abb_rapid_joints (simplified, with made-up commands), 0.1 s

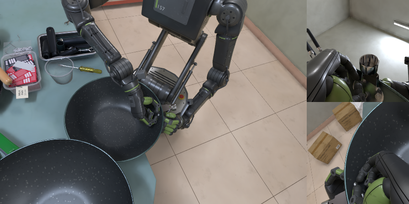R joints 78 14 -97 85 84 -29 83, 464 174 82, -43 74 -52, 89 25 -38, 0, tips 18 36 106, 18 59 108, 6 44 74, -9 40 66, -21 39 59. L joints 2 18 -17 77 11 62 84, 466 172 85, 42 -79 44, -54 -61 -58, 0, tips 17 -36 105, 19 -57 106, 6 -44 68, -10 -41 60, -22 -40 54. Torso joints 275. Camera 849 244 750, -53 -15 -83, -48 86 16
T_ROB_R: MoveAbsJ [78.4,13.7,-96.8,84.6,84.2,-29.4,83.3], v10, fine, tool0;
T_ROB_R: g_MoveTo 0.4;
T_ROB_R: Set_thumb [17.5,35.8,106.1];
T_ROB_R: Set_index [18.2,58.7,108.1];
T_ROB_R: Set_middle [5.8,43.7,73.8];
T_ROB_R: Set_ring [-9.5,40.0,65.6];
T_ROB_R: Set_little [-21.1,38.7,59.3];
T_ROB_L: MoveAbsJ [1.6,18.2,-17.0,76.6,10.7,61.9,84.5], v10, fine, tool0;
T_ROB_L: g_MoveTo 0.0;
T_ROB_L: Set_thumb [17.4,-35.8,105.5];
T_ROB_L: Set_index [18.6,-57.2,106.2];
T_ROB_L: Set_middle [6.4,-43.7,67.7];
T_ROB_L: Set_ring [-9.7,-41.1,60.4];
T_ROB_L: Set_little [-21.6,-40.4,54.5];
Set_torso [274.8];

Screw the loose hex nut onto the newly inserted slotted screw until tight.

T_ROB_R: MoveAbsJ [78.3,13.4,-97.0,84.6,83.5,-29.2,84.0], v30, fine, tool0;
T_ROB_R: g_MoveTo 1.0;
T_ROB_R: Set_thumb [18.2,34.5,108.0];
T_ROB_R: Set_index [18.2,58.6,107.9];
T_ROB_R: Set_middle [5.7,44.0,74.0];
T_ROB_R: Set_ring [-9.6,40.4,65.3];
T_ROB_R: Set_little [-20.6,38.8,58.9];
T_ROB_L: MoveAbsJ [1.9,17.8,-17.2,76.5,10.5,61.7,84.2], v20, fine, tool0;
T_ROB_L: Set_thumb [18.6,-43.3,101.9];
T_ROB_L: Set_index [19.8,-50.7,103.7];
T_ROB_L: Set_middle [6.4,-43.8,65.7];
T_ROB_L: Set_ring [-9.7,-42.0,57.9];
T_ROB_L: Set_little [-21.5,-41.3,52.6];
